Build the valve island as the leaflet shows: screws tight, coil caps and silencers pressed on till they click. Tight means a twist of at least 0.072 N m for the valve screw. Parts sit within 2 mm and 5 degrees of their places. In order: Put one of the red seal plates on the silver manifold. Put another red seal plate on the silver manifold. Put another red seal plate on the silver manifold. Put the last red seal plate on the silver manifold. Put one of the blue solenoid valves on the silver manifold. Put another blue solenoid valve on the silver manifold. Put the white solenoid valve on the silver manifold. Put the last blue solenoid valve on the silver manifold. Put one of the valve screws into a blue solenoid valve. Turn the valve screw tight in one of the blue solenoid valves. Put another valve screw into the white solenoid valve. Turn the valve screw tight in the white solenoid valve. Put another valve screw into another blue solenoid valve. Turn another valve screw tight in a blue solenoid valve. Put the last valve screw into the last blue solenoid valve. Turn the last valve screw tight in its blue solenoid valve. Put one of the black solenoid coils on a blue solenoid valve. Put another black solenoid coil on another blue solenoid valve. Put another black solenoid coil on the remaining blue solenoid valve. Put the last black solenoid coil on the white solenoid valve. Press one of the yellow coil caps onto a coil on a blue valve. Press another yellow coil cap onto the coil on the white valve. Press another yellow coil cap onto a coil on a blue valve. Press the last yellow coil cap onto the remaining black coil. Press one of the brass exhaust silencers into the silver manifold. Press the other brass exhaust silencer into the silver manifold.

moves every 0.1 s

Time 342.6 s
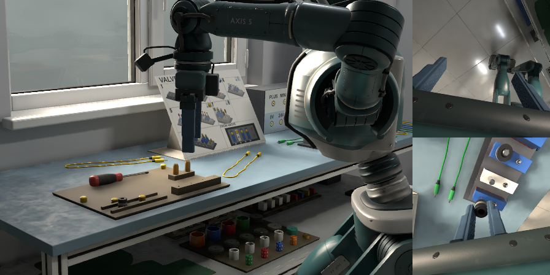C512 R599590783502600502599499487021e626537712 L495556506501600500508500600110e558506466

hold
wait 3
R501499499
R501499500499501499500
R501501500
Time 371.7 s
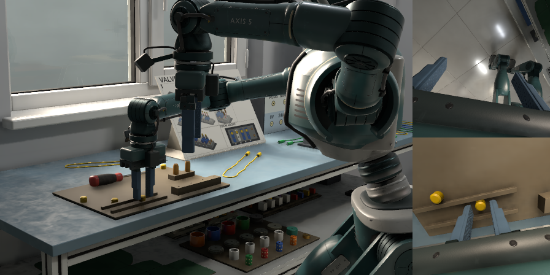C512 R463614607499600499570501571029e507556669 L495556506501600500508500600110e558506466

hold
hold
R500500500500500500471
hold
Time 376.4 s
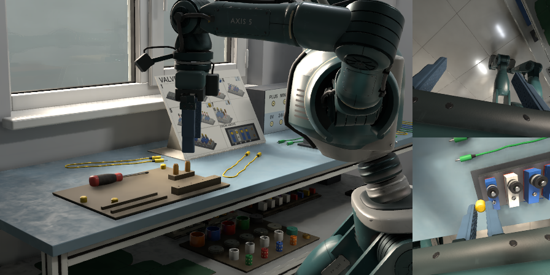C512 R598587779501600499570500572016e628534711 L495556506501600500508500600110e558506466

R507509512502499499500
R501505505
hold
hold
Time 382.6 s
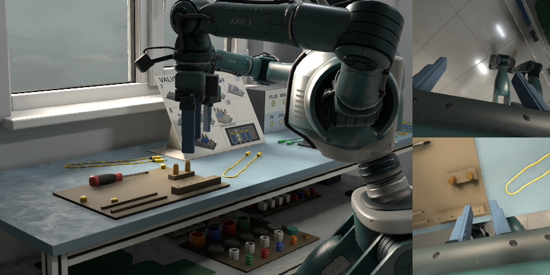C512 R499583665500600501570499572030e544543718 L495557506501600500508500600110e558507467

R458499451
R458500452
R457500453
R457500453
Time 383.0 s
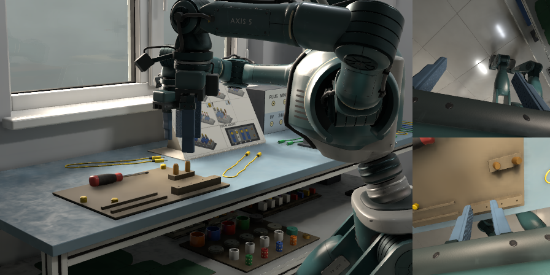C512 R478583640501600500570499572030e521544699 L495556506501600500508500600110e558506467

R458500453499500502500
R457500453
R457501454
R458503453
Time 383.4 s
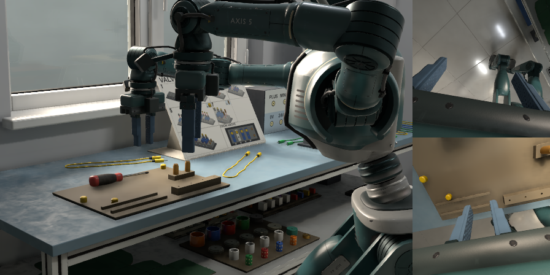C512 R459583619500600500570500571030e507542675 L495556506501600500508500600110e558506467

R460510456
R468526466
R477538478
R488539490
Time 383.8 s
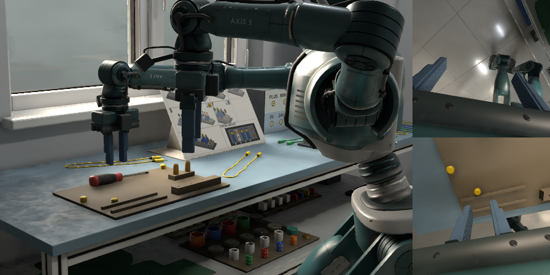C512 R447591604500600500570500571030e503544651 L495556506501600500508500600110e558506467

R495532498
R498518502
hold
R500500501
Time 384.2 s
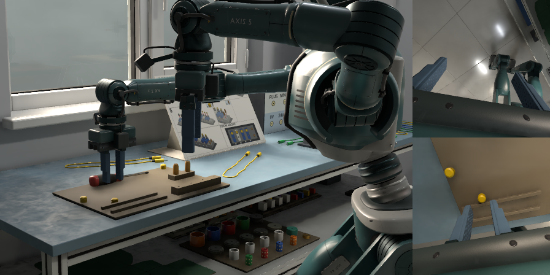C512 R445602602500600499570501572030e503548650 L495556506501600500508500600110e558506467

hold
R500502500
R500510500
R500519500
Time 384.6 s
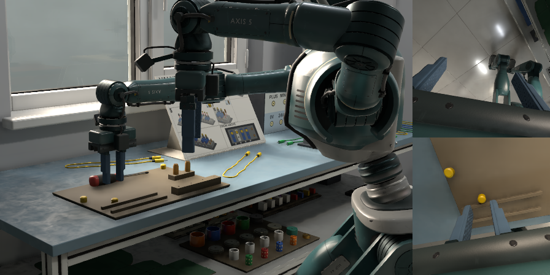C512 R445604602499600499570501572030e503549650 L495556506501600500508500600110e558507467

R500524500
R500525499
R500519499
R500512500
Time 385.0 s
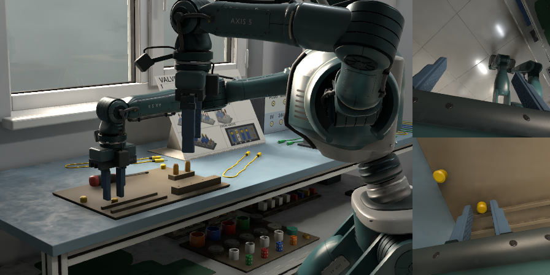C512 R445614602500600499570501572030e504554649 L495556506501600500508500600110e558507467

R499505501
hold
R500500500501500500500
R500500500501500500470
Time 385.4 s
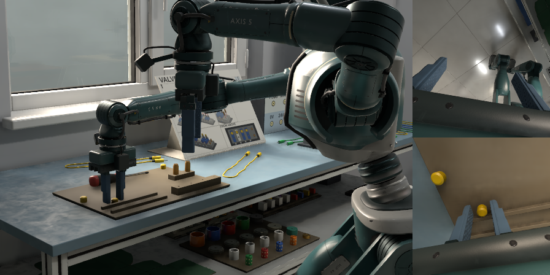C512 R445615602499600500570501572030e504554649 L495556506501600500508500600110e558507467

R500500500
hold
hold
hold
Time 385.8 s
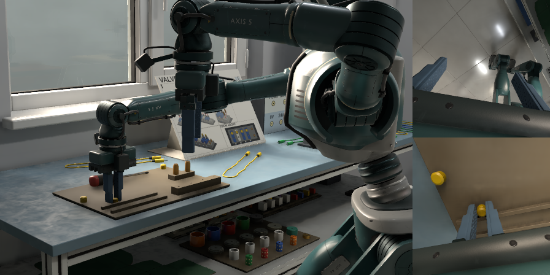C512 R445615602499600500570500572016e504554648 L495556506501600500508500600110e558507467

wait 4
R500498500
R500485500
R500469500
R500453500
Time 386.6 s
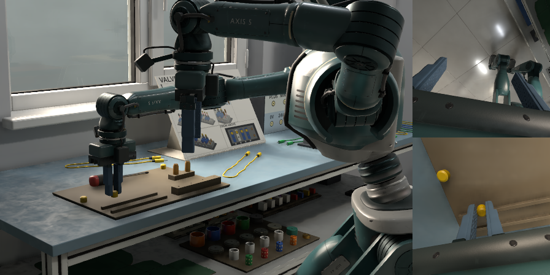C512 R445608602499600500570501572016e504551650 L495556506501600500508500600110e558507467

R502444502
R511446511
R521456523
R531474536499500499500
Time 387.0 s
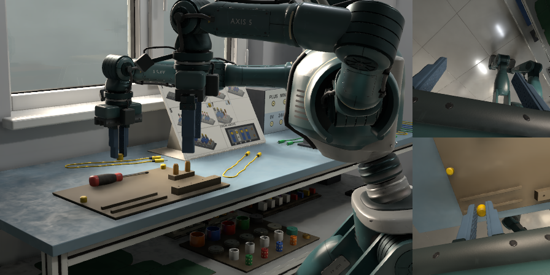C512 R448588605498600500570501572016e503541659 L495556506501600500508500600110e558507467

R539488545
R542497549
R543501549
R544502549
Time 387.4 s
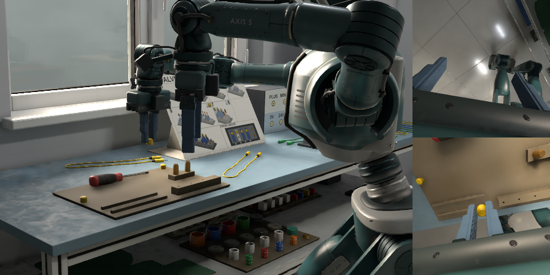C512 R467582628498600499570502572016e513542687 L495556506501600500508500600110e558507466

R543502549
R542502549
R543502549
R543502549500500498500
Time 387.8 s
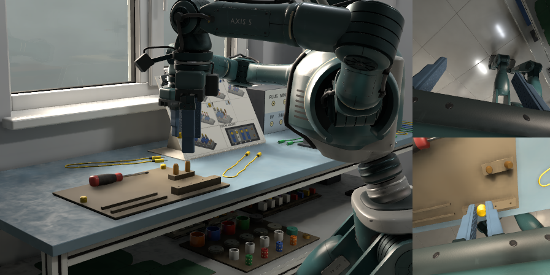C512 R483582647498600499570502572016e531544709 L495556506501600500508500600110e558507466

R543502549
R543501549
R543501549
R544502549
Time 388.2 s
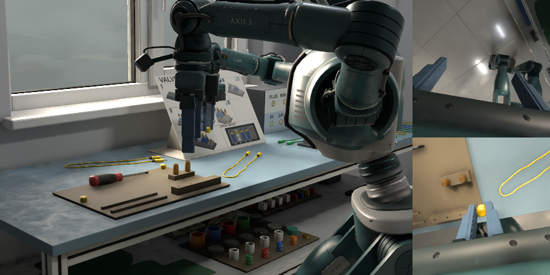C512 R504582672499600500570501571016e557543723 L495556506501600500508500600110e558507467

R543502549
R543501549
R542500549
R542501548
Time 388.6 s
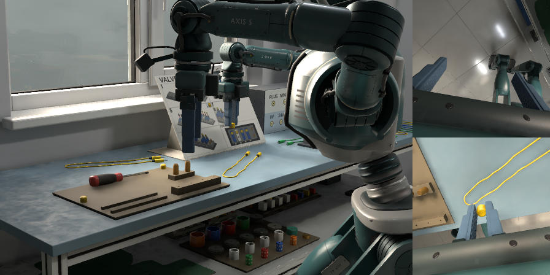C512 R523583694500600500570500572016e590538726 L495556506501600500508500600110e558507466

R543501549e564490484
R543501549500500500500e557495480
R542501548
R543501549
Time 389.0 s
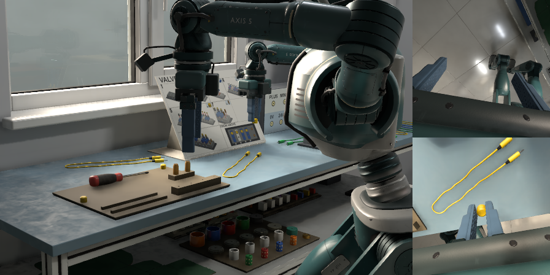C512 R541583716500600500570500572016e616534718 L495556506501600500508500600110e558506466

R542501549
R542500549e527500481
R542500548e521502484
R542501548e516500487
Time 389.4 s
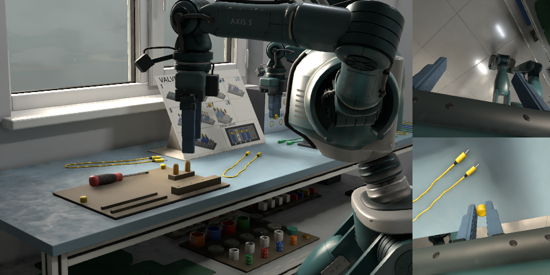C512 R557583735500600500570500572016e629534709 L495557506501600500508500600110e558507466

R543501549e512499490
R542501549501500500500e506501495
R542501549e501500499
R542501548e496499503
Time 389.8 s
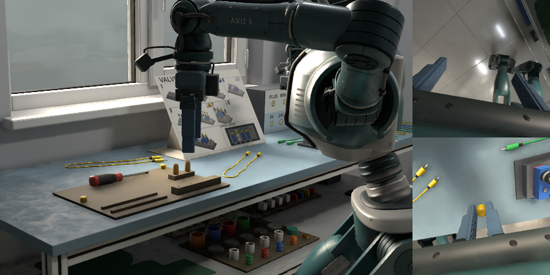C512 R579583760500600500570500571016e632534707 L495556506501600500508500600110e558506466

R541501548e490500509
R541502549e486501511
R540504548e479502517
R534507541
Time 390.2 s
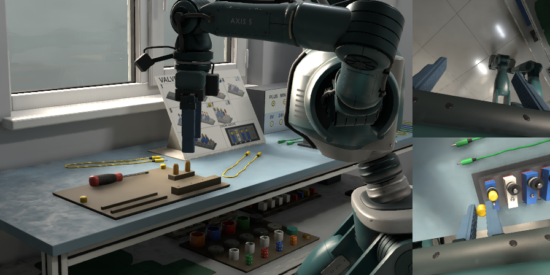C512 R597584781500600499570501571016e626534712 L495556506501600500508500600110e558506466

R526510533
R515511520
R506510510
R501505504
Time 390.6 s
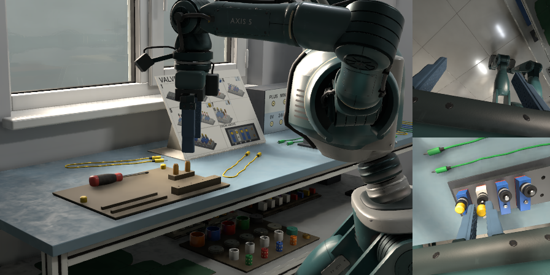C512 R606589791500600500570500572016e618536717 L495556506501600500508500600110e558506466

R499502501501500499500
hold
hold
R499500501500500501500
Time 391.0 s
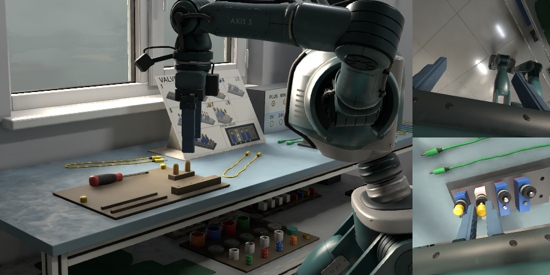C512 R606589791501600501570498572016e619536717 L495556506501600500508500600110e558506466

R498502501501499501500
R498504501501499502500
R500505501
R500505501
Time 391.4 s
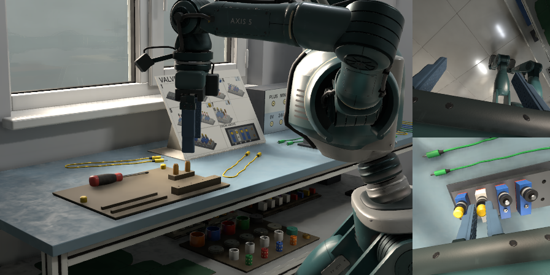C512 R605591792499600502569500572016e619537717 L495556506501600500508500600110e558506466

R499505500
R500505500
R500505500
R500506500
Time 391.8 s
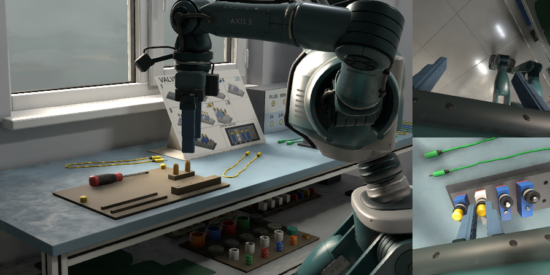C512 R605592792499600502569499572016e619537717 L495556506501600500508500600110e558506467

R500509500500500500500
R500510500
R500510500
hold
R500508500
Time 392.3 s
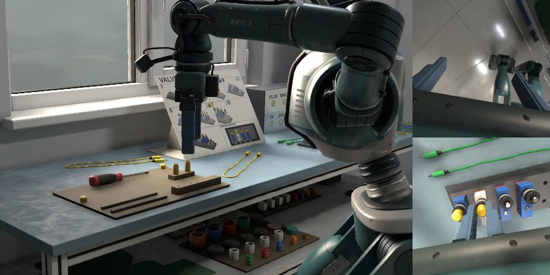C512 R605592792499600503569499572016e619538717 L495557505501600500508500600110e558506466

R500506500
R500503500
R499501500
R499500500
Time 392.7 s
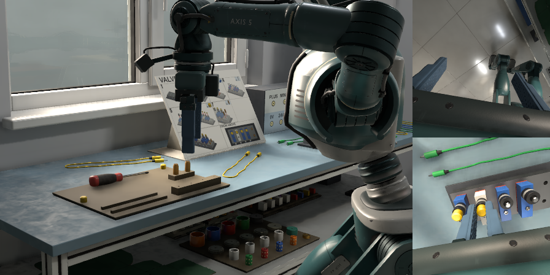C512 R605592792499600502569499572016e619537717 L495557506501600500508500600110e558506466

hold
hold
R500499500500500500511
hold
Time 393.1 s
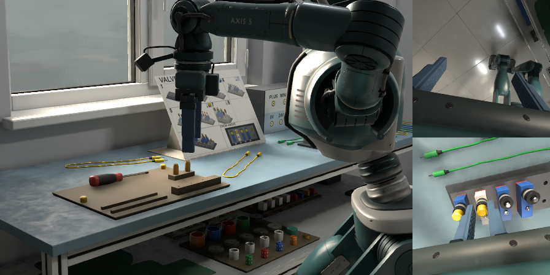C512 R605592792499600502569499572025e619537717 L495556506501600500508500600110e558506467

R500500500
hold
R500497499
R498484498
R493474493e506492496
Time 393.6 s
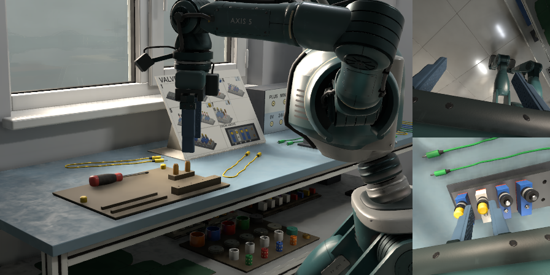C512 R605589791499600502569499572027e619536716 L495556506501600500508500600110e558506467

R480476479e516492490
R467482467e522494485
R459488459e520498486
R456494455
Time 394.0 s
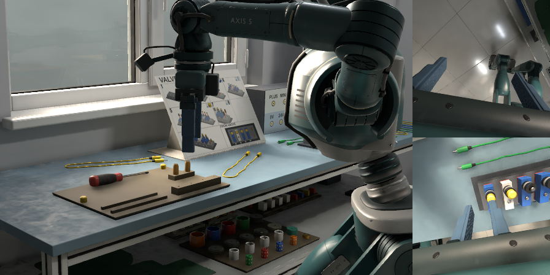C512 R592580778500600503569498572027e627533711 L495556506501600500508500600110e558506466

R455499454
R454500454498500501500
R453500453e499501501
R453500453e494501505
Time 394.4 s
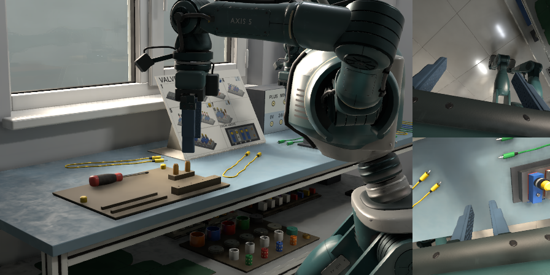C512 R575580760500600502569499572027e630533708 L495556506501600500508500600110e558506466

R453500453499500500500e490500508
R453499453e485502512
R453499454e479504516
R453500453
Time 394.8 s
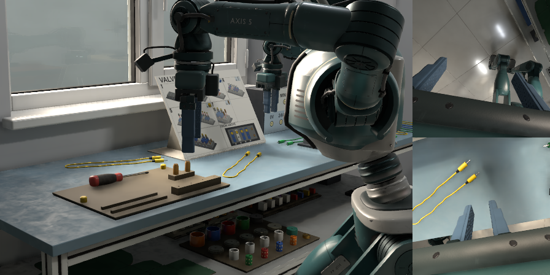C512 R555580739500600502569499572027e624533713 L495556506501600500508500600110e558506467

R453500453
R454500453499500500500
R454500454
R454500453
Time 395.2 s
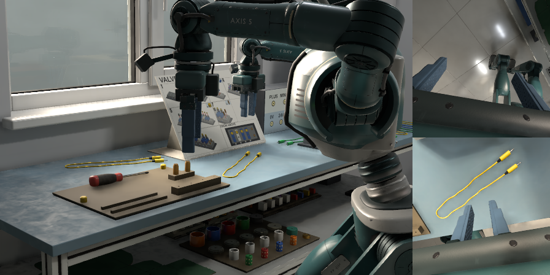C512 R532580715500600502569499572027e606534722 L495556506501600500508500600110e558506466

R454499454
R454499453
R455500454
R455500454499500500503
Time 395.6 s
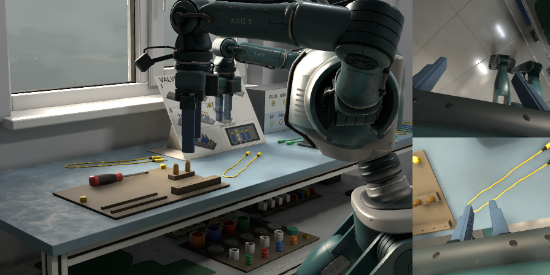C512 R512580694499600501569500572027e578540727 L495556506501600500508500600110e558506466

R454500454e431511491
R454500454500500500500
R455499454
R455499453
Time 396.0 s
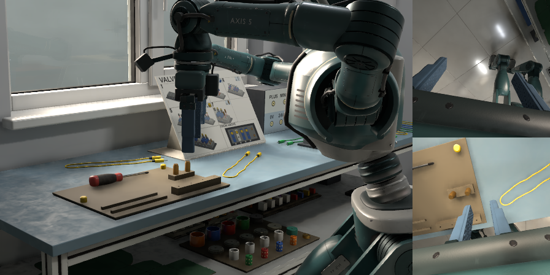C512 R492579673500600501570500572030e548544720 L495556506501600500508500600110e558506467

R454500453e446495469
R455500454e451489465 Le500499500
R455499455
R454499454
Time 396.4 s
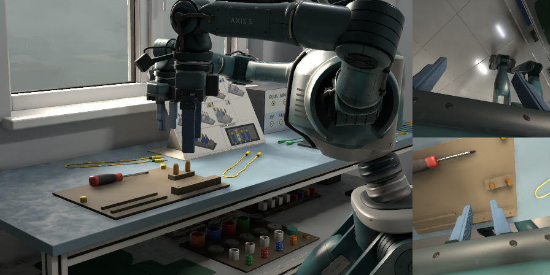C512 R472579652500600500570500572030e525542703 L495556506501600500508500600110e558506467

R454500454
R454501454
R454504455
R455510456
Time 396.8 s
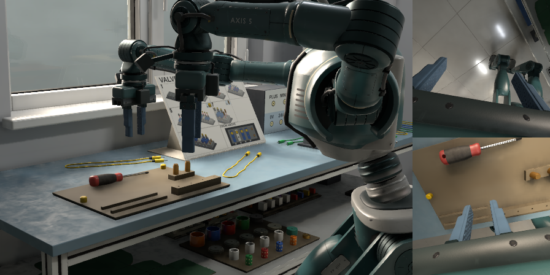C512 R452580631501600500570499572030e509539679 L495556506501600500508500600110e558506467

R465525467
R478541480
R488544492499501502500
R496537499
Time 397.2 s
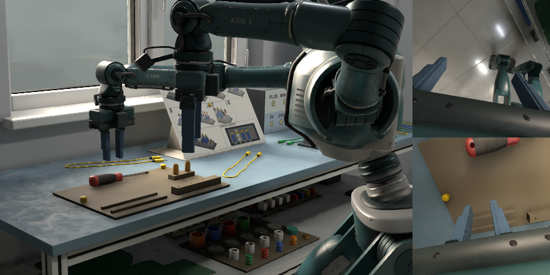C512 R442595620500600500570500571030e504544662 L495556506501600500508500600110e558506467

R499522501500500501500
hold
hold
R500500501
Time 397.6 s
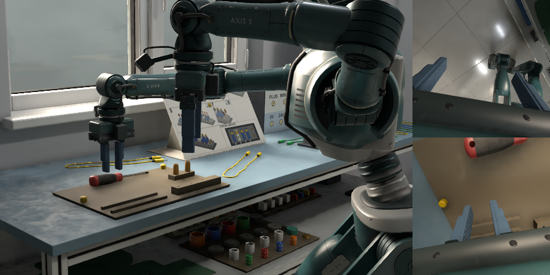C512 R442600620499600500570501571030e504547662 L495556506501600500508500600110e558506466

hold
B503504500
B510512500
B517520500
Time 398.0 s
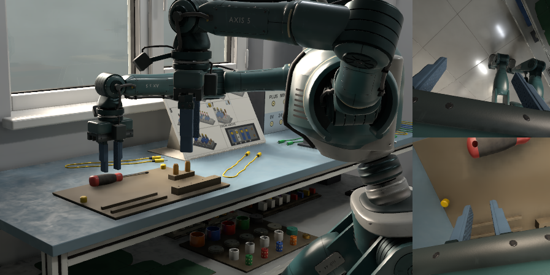C512 R441600619499600499570501571030e502547661 L494556505501600500508500600110e556506464

B521526500
B522528500
B521526499
B517521499
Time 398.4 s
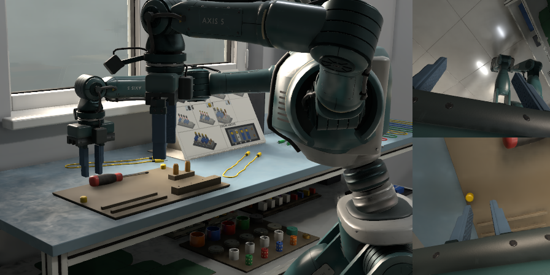C512 R431600609499600500570501571030e492547650 L484556494501600500508500600110e546506454

B511514500
hold
hold
hold
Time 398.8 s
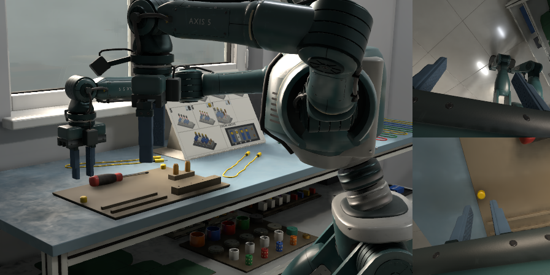C512 R426600604499600500570501571030e489547646 L479557489501600500508500600110e543506450

hold
hold
hold
R500502500
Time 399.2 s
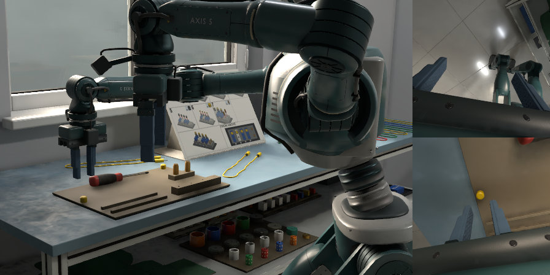C512 R426600604499600500570501571030e489547646 L480556490501600500508500600110e543506450

R499511500
R499521499
R499527499500499499500
R499529500
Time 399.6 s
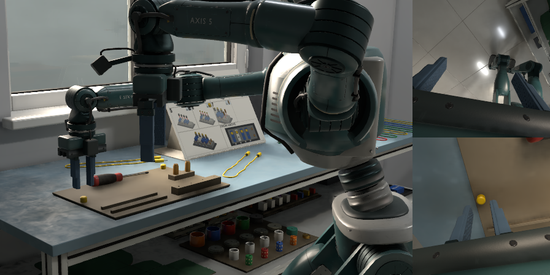C512 R426608604500600500570500572030e489551645 L480556490501600500508500600110e543506450

R499524500
R500515500
R500507500
hold
